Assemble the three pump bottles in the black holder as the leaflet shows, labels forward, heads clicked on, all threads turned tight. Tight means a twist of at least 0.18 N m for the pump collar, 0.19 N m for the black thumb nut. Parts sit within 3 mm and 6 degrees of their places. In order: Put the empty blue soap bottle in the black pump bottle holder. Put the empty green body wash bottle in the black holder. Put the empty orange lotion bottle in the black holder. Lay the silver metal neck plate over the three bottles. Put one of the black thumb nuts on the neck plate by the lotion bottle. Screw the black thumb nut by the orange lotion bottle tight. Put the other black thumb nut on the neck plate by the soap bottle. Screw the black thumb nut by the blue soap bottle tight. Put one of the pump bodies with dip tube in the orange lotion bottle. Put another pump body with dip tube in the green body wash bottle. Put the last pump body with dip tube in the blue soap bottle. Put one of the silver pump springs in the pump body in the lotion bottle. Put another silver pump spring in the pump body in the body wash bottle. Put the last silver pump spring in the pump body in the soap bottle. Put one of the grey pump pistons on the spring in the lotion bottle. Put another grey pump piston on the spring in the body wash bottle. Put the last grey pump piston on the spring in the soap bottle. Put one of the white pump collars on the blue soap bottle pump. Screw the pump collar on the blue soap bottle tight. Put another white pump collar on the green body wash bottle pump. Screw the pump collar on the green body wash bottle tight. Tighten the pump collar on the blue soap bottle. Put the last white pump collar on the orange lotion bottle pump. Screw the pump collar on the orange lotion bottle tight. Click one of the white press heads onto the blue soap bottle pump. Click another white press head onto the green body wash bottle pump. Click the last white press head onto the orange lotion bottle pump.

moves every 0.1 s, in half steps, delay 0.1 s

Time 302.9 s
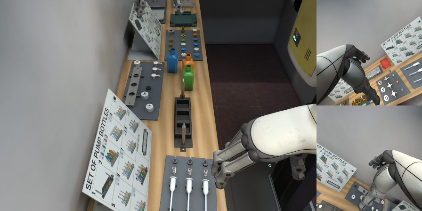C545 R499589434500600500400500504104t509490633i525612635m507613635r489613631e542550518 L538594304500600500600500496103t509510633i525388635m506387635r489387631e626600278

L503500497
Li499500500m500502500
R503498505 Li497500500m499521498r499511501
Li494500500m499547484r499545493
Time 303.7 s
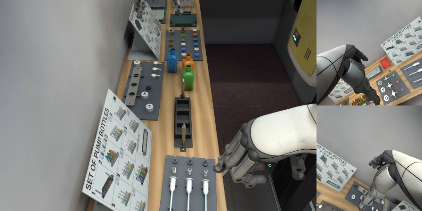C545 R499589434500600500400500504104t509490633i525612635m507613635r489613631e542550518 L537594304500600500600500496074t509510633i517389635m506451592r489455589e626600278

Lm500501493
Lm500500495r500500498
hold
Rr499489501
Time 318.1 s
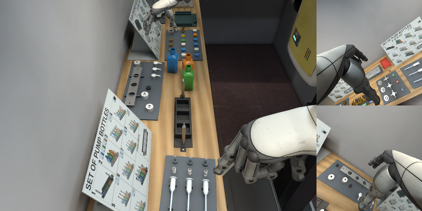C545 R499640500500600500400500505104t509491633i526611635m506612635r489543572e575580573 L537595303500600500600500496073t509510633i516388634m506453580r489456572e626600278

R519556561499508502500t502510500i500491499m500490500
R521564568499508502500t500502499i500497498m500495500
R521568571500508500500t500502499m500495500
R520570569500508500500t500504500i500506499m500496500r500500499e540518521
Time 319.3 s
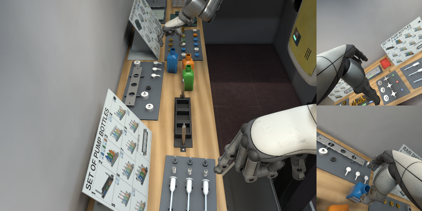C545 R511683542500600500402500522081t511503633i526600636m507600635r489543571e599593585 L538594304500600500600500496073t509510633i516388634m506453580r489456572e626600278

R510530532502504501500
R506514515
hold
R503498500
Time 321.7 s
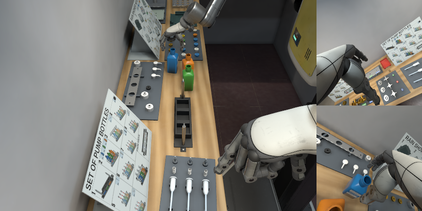C545 R512694548500600501403500524081t511503633i526600636m507600635r489543571e601598586 L538595304500600500600500496073t509510633i516388634m506453580r489456572e626600278

R502552501
R502538501
R503520500
R503506500
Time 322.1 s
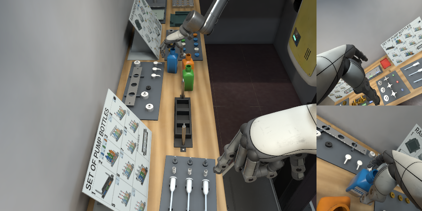C545 R512704548500600500403500524081t511503633i526600636m507600635r489543571e599605584 L537594304500600500600500496073t509510633i516388634m506453580r489456572e626600278

hold
hold
hold
hold
hold
R503498500
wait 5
Rt501505501i500498500m500497500
Rt501509501i500495500m500493500
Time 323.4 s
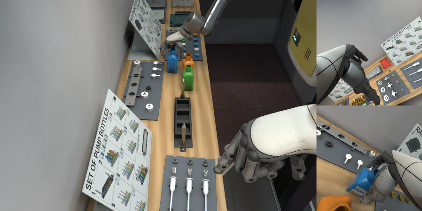C545 R512704548500600500403500524081t511503633i526600636m507600635r489543571e599606584 L537594304500600500600500496073t509510633i516388634m506453580r489456572e626600278

Rt502511501i500491500m500490500
Rt502510500i500490500m500489500
Rt501509500i500489500m500489500
Rt501509500i500489500m500489500
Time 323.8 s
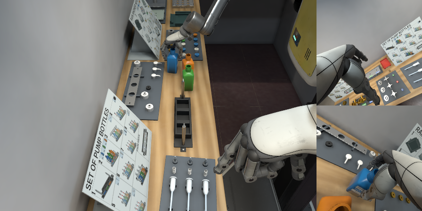C545 R512704548500600500403500524061t512514634i526591636m507590635r489543571e599606584 L537594304500600500600500496073t509510633i516388634m506453580r489456572e626600278

Rt501508500i500490500m500495500
Rt500505499i500499499m500498499r500500499
Rt501515497i499497499m500495498r500500497
Rt502523495i499493498m500491497
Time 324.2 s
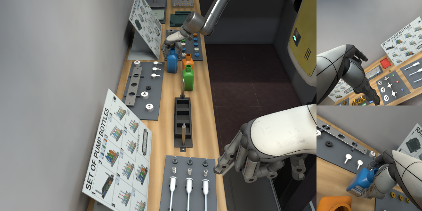C545 R512704548500600500403500524051t513516635i526583636m507584636r489543571e599606584 L537594304500600500600500496073t509510633i516388634m506453580r489456572e626600278

R502490501t501521496i499491499m500490497r500500497
R503474500t501522496i499487499m500486497r500500497
R502450494t501521496i499487498r500500497
R503426481500498500500t501522495r500500497
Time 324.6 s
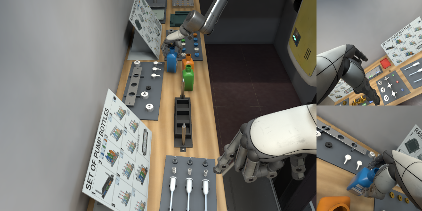C545 R513701548500600500403500524048t513519634i526583636m507583635r489544567e600603585 L537594304500600500600500496073t509510633i516388634m506453580r489456572e626600278

R504412464t501523495i499489498r500501497
R505414444500498500500t501523495r500501497e490456499
R506422431500496500500t501523495r500501497e481464494
R505430423t501523495r500501497
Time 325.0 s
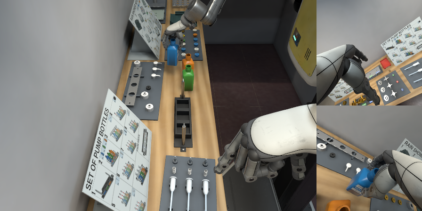C545 R513685540500600500403500523047t513519634i526583635m507583635r489544564e600595585 L538594304500600500600500496073t509510633i516388634m506453580r489456572e626600278

R507438417498496499500t501523495
R508446413498494499500t501523495r500501499
R507450409t501523495r500501499
R506456406501496498500t501523495
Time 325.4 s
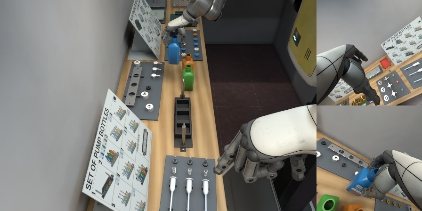C545 R514671522500600500402500520047t513519634i526583635m507583635r489545561e594592583 L537595304500600500600500496073t509510633i516388634m506453580r489456572e626600278

R507466401501496498500t501523495e426516464
R509474400500496500500t501523495e421520457
R509486400500494500500t501523495e419526450
R509498400498494499500t501523495e419534441
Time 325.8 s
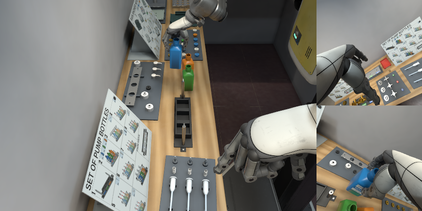C545 R515664498500600500401500517047t513519634i526583635m507583635r489546560e574598573 L537595304500600500600500496073t509510633i516388634m506453580r489456572e626600278

R507504399498496499500t501523495m499488497e418538433
R509518400500496500500t501523495e421548426
R509528403500494500500t501523495e430550422
R509536406t501523495e438552419
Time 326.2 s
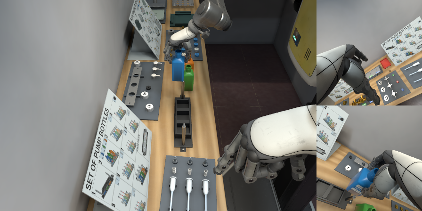C545 R517666476500600500401500513047t513519634i526583635m507583635r489546560e558607558 L537595303500600500600500496073t509510633i516388634m506453580r489456572e626600278

R508544410500496500500t501523495e448554419
R508550413499496502500t501523495e456554418
R509554416499496502500t501523495
R507554417499496502500t501523495
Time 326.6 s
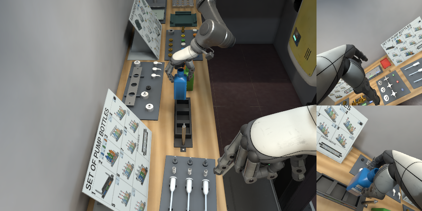C545 R518677456500600500401500510047t513519634i526583635m507583635r489546560e547619540 L537595303500600500600500496073t509510633i516388634m506453580r489456572e626600278

R507554417499496502500t501523495
R509556418498496499500t501523495e482544419
R508552431498496499500t501523495e489534430
R506540455t501523495e498528453
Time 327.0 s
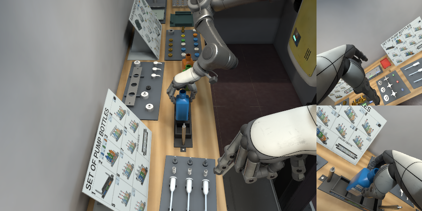C545 R519689437501600500400501508047t513519634i526583635m507583635r489546560e544629522 L537595303500600500600500496073t509510633i516388634m506453580r489456572e626600278

R505526478499498502500t501523495e501520474
R502510494t501523495
Rt501523495
Rt501523495
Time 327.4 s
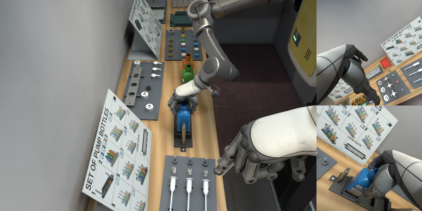C545 R519694432500600500400500506047t513519634i526583635m507583635r489546560e544632519 L537595303500600500600500496073t509510633i516388634m506453580r489456572e626600278

Rt500523495
Rt500523495
Rt500523495
R502498504t500523495
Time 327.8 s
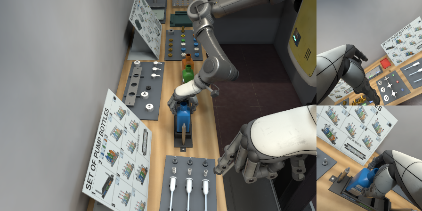C545 R519694432500600500400500506047t513519634i526583635m507583635r489546560e544632519 L537595303500600500600500496073t509510633i516388634m506453580r489456572e626600278

Rt500523495
Rt500523495
Rt500523495
Rt500523495
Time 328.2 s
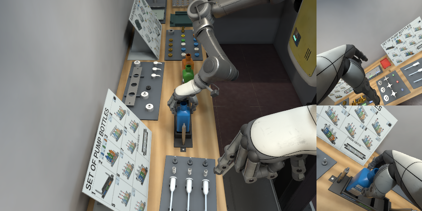C545 R519694433500600500400500506047t513519634i526583635m507583635r489546560e544632520 L537595303500600500600500496073t509510633i516388634m506453580r489456572e626600278

Rt500523495
Rt500523495
Rt500523495
Rt500523495
Rt500523495
Rt500523495
Rt500523495
Rt500523495
Rt500523495
R503502503t500523495
R506510502t500523495
R509520502502500501500t500523495
R506530502t499523495
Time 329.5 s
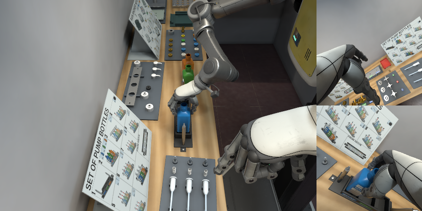C545 R520696433500600500400500506047t513519634i526583635m507583635r489546560e544633520 L537595303500600500600500496073t509510633i516388634m506453580r489456572e626600278

R502532501t499523495
R502528501t499523495
R503518503t499523495e501506496
R503508503t499523495e498500496
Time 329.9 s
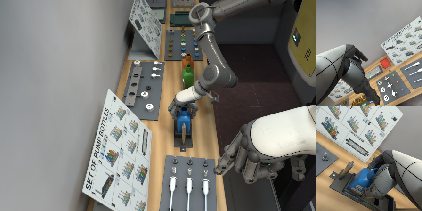C545 R520703433500600501400500506047t513519634i526583635m507583635r489546560e546637519 L537595303500600500600500496073t509510633i516388634m506453580r489456572e626600278

Rt499523495e500498497
Rt499523495
Rt499523495
Rt499523495
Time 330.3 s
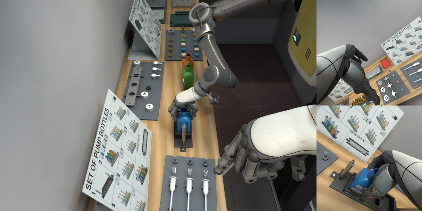C545 R520703433500600501400500506047t513519634i526583635m507583635r489546560e546636518 L537595303500600500600500496073t509510633i516388634m506453580r489456572e626600278

Rt499523495
Rt499523495
Rt499523495
Rt499523495
Rt499523495
Rt499519496i500491499m500490497
Rt499508499i500496500m500496499
Rt500499500i500501500m499500500
Rm500501500
